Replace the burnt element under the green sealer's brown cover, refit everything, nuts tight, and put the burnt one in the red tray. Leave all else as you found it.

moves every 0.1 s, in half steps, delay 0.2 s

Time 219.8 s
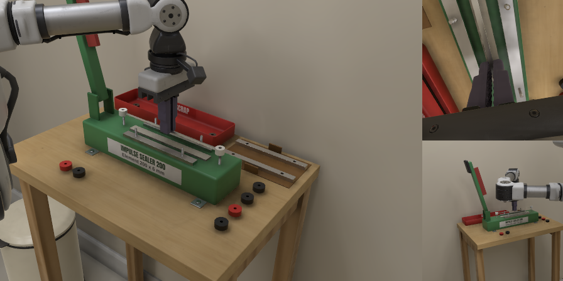C529 R485597432501600501443501418005e400545399

R500510500
R500510500
R499510498
R499510498
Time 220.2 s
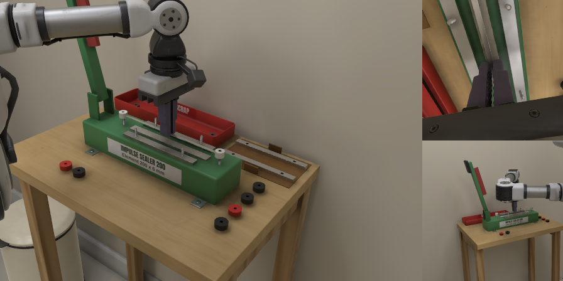C529 R485598432501600501443501418005e400546399

R500510500
R500510500
R500510500
R500510500
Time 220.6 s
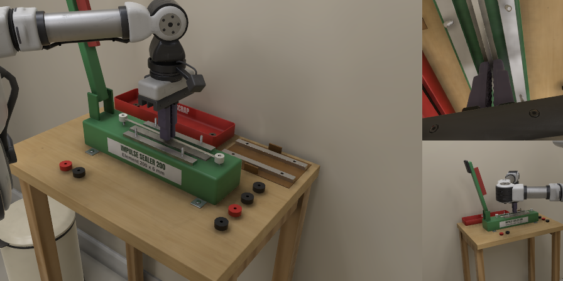C529 R485601432501600501443501418005e400547399

R500508500
R500508500
hold
R500500500
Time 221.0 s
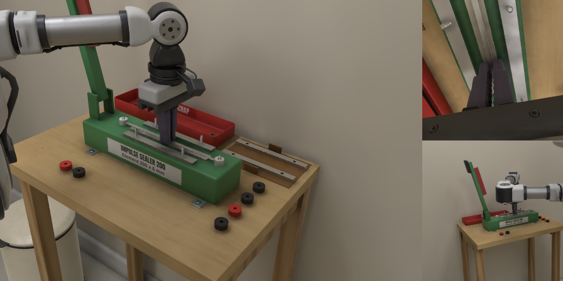C529 R485602432501600501443501418005e400548399

hold
hold
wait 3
R498500501500500503511
hold
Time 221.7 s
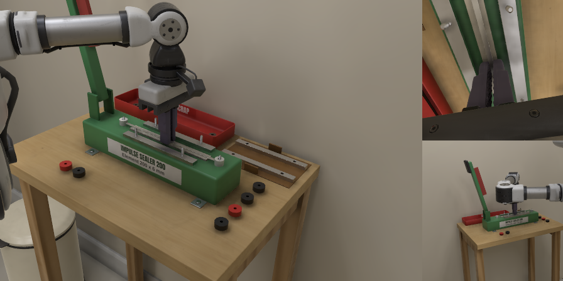C529 R485602432501600501443501418005e400548399

hold
hold
hold
hold
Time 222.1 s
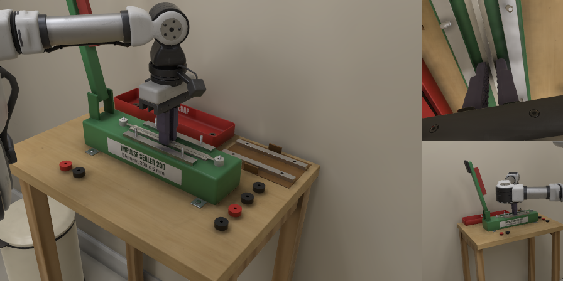C529 R485602432500600500443500418016e400548399

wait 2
R502482499500500500520
R506464495
R523450475
R543448455
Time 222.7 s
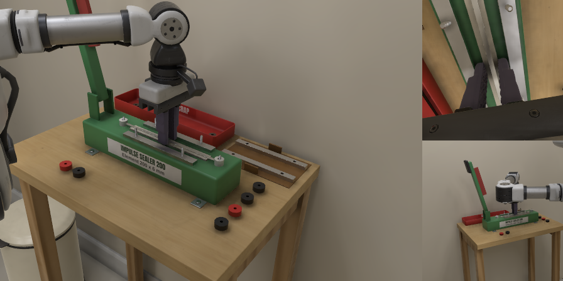C529 R485601432500600500443500418016e400547399

R561466438
R573490427
R576500422
R578502421
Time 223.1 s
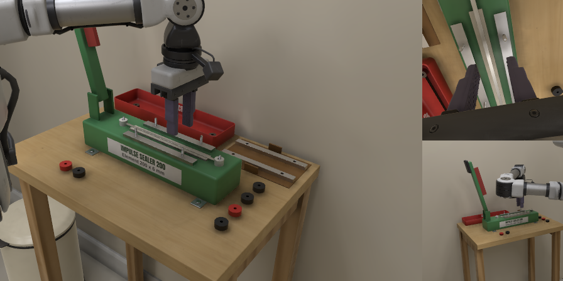C529 R492592425500600501443501418036e406541402

R576504422
R572514426
R553544444
R533570465
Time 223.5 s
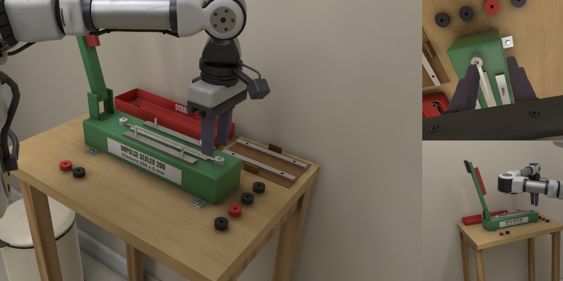C529 R508592407500600500443500418036e420539407

R515574483e518544507
R504564495
R500546500
R500528500502500499500
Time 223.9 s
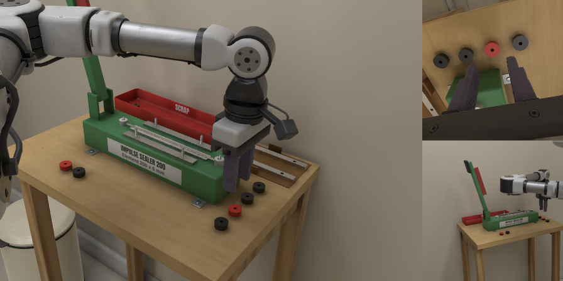C529 R518604396500600500443500418036e429545410

R500514500
hold
hold
hold
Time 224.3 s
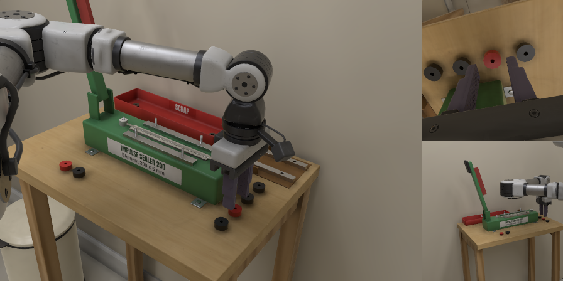C529 R519612396500600501443501418036e428549410

R500514500
R500530500
R502532499499500498500
R502524499
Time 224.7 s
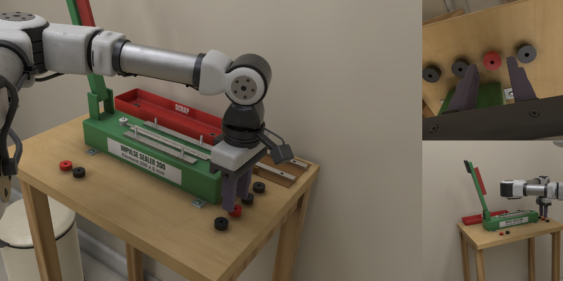C529 R518614396500600501443501418036e428549410

R500512500
hold
hold
R500500500500500500464
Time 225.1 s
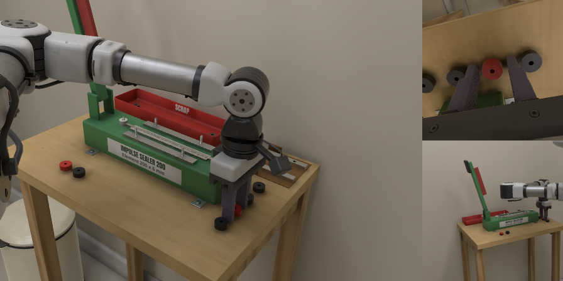C529 R519618396501600500443501418036e428552410

hold
hold
hold
hold
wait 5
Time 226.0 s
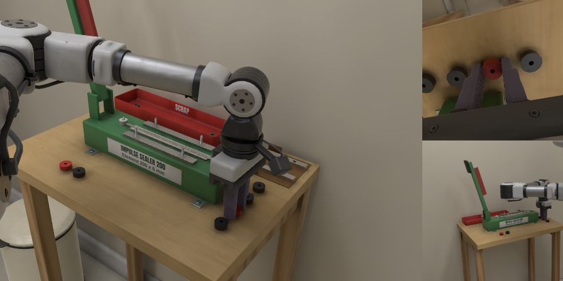C529 R519618396501600500443501418023e428552410

R500496500
R501492502500498500500
R501486502500486500500
R500480500500474500500
R499474498500468500500
R500470500500464500500
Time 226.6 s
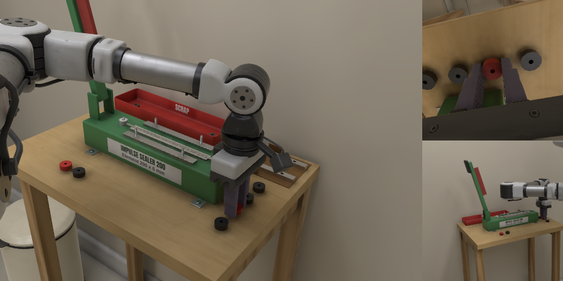C529 R519616396501600500447501415023e428551410

R500464500500464500500
R500458500500464500500
R500456500500464500500
R500456500500464500500
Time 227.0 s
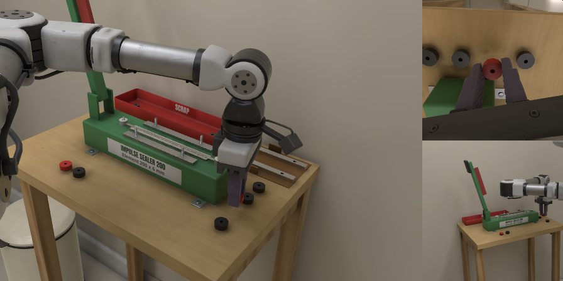C529 R519610396501600500471500404023e428548410

R500454503500464500500
R498456507500466500500
R494460512500466500500e490484497
R491464522500464500500
